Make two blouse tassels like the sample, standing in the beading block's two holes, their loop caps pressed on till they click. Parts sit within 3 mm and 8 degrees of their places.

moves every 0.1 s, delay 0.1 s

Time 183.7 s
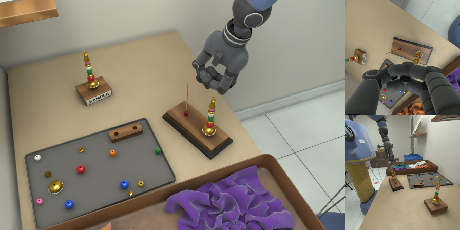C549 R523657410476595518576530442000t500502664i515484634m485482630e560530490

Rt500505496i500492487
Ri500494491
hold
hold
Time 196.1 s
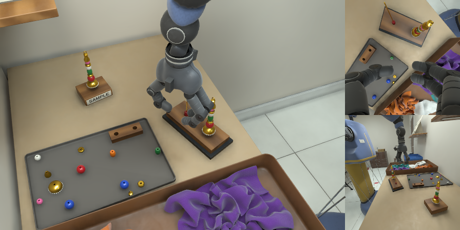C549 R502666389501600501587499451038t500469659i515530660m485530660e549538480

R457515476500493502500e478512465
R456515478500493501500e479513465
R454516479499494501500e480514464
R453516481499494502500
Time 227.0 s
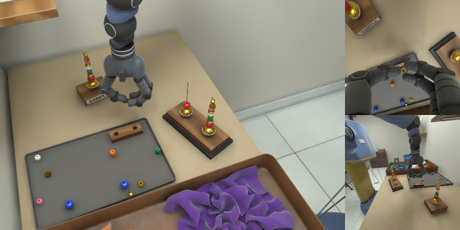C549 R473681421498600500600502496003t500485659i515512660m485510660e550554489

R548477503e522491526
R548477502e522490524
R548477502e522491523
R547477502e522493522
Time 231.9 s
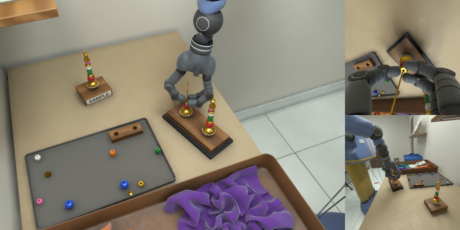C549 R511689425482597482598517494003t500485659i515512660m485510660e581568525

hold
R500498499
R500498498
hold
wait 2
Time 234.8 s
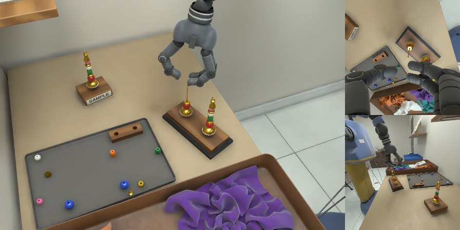C549 R508662419482597486596514475020t500478659i515520660m485520660e579555520

R489510482500517498500e476498479
R489511482500517498500e478499481
R490512482499517497500e478503480
R490513483499518497500
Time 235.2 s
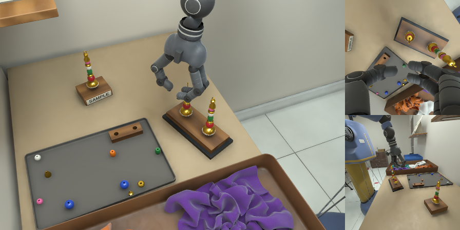C549 R502668412483598491586510450020t500478659i515520660m485520660e567554510

R490514484499518498500
R491515485499517498500
R492516485498517498500
R491516485498517499500
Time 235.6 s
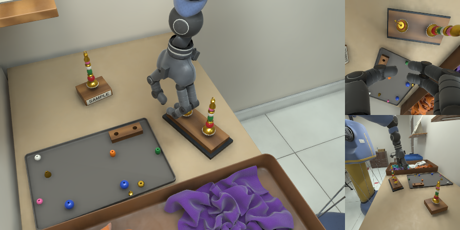C549 R497675405486599493569505428020t500478659i515520660m485520660e558556501

R492517486498517499500e486510485
R492517486498517498500
R492517487498518498500
R493518487498518499500
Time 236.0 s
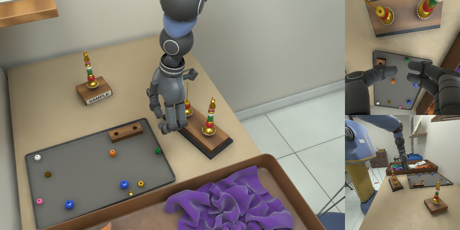C549 R493683399487599494548501412020t500478659i515520660m485520660e551561493

R494519488497517499500
R495520490497517499500
R495521493497517499500e493517493
R498520495498514500500e495514495
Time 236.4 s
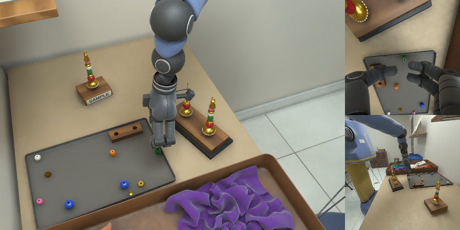C549 R489694393488599494518496402020t500478659i515520660m485520660e545569487

R499517496498511500500
R501510498499506500500
hold
hold
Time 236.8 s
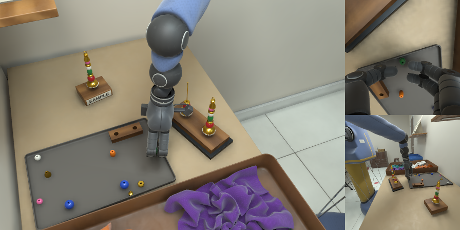C549 R488700392488599494505494400020t500478659i515520660m485520660e545573486

hold
hold
R500504498
R499508498
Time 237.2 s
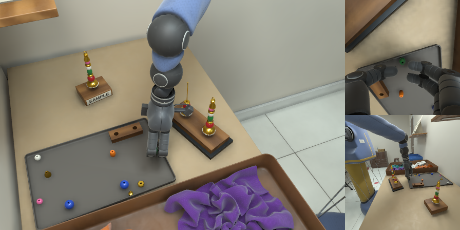C549 R488700392488599494505494400020t500478659i515520660m485520660e544573486

R499511498
R500512499
R501511500
R502509500
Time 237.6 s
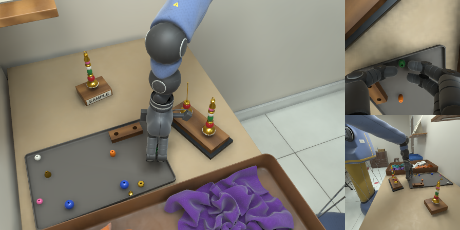C549 R488705392488599494505494400020t500478659i515520660m485520660e544576485

R502505499
R501501499
hold
hold
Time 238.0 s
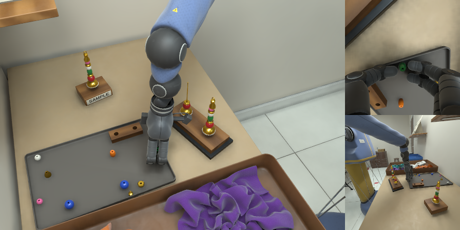C549 R488708392488599494505495400020t500478658i515520660m485520660e543577484

Rt500506500i500495500m500495500
hold
Ri500495500m500495500
Rt500504500i500495500m500495500
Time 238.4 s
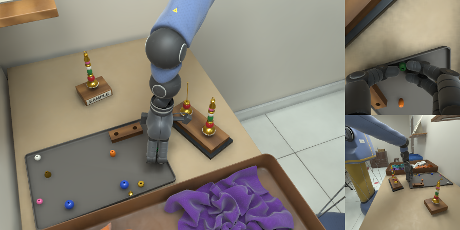C549 R488708392488599494505495400011t500483658i515516660m485516660e543577484

Rt500498500i500499500m500495500
Ri500501500m500495500
Rm500495500
Rm500495500
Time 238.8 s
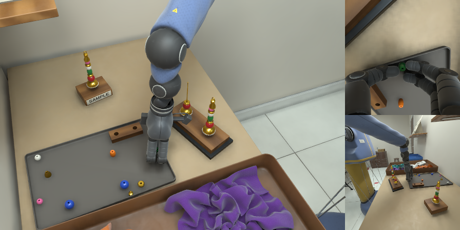C549 R488708392488599494505495400009t500482658i515516660m485511660e543578484

Rt500501500i500498499m500500499
Rt500503500i500497499m500500499
R501494499
R501486499e501493501
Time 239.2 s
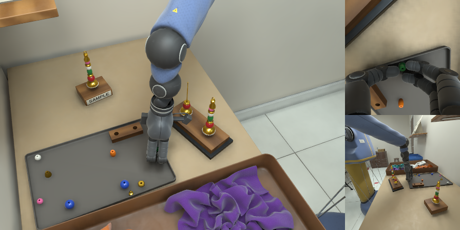C549 R488708392488599494505495400007t500483658i515515660m485509659e543578484

R501479500500498500500i500497499e503489504
R502475501500493500500e505486506
R504474503500488500500
R506475505500485500500t500502499
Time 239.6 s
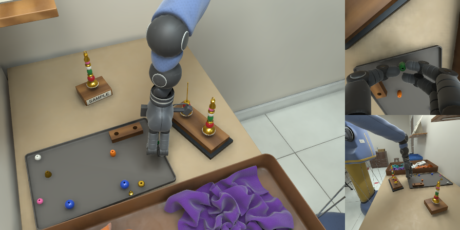C549 R489698393488599492515494401006t500483659i515515660m485509659e546571487

R508478508500483500500
R509481511500483500500
R511481511500483500500
R512482513501483500500
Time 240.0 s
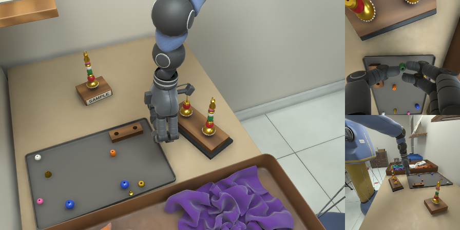C549 R492690397490599490537494407006t500483659i515515660m485509659e550567492

R512483513501483499500e512490514
R512483513500483499500e513489514
R512482513500483500500
R512483514501483500500
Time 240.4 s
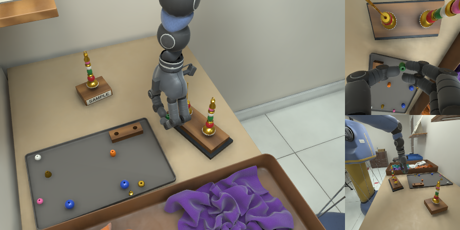C549 R497683403493599487561494421006t500483659i515515660m485509659e556562499

R512483513501483500500
R512483513500483500500
R512483513500483499500
R512483513500483499500
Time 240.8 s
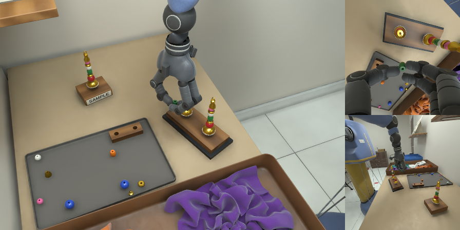C549 R502676409496599486579494440006t500483659i515515660m485509659e562559506

R512482513500483500500e513491510
R512483513501483500500
R512483513501483500500
R512483513501483500500
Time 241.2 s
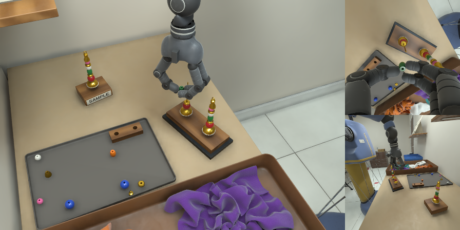C549 R507668417501599486594495466006t500483659i515515660m485509659e570554512

R511483512500484500500
R511485511500485499500
R508489507501489499500
R504494503
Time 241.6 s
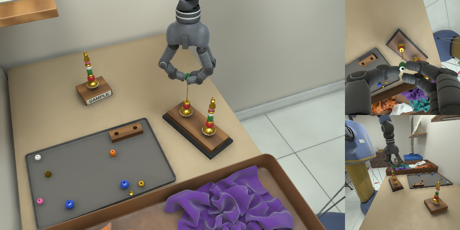C549 R511662422504599487599494487006t500483659i515515660m485509659e574552515

hold
hold
R501502500499500501500
R501505500498500502500
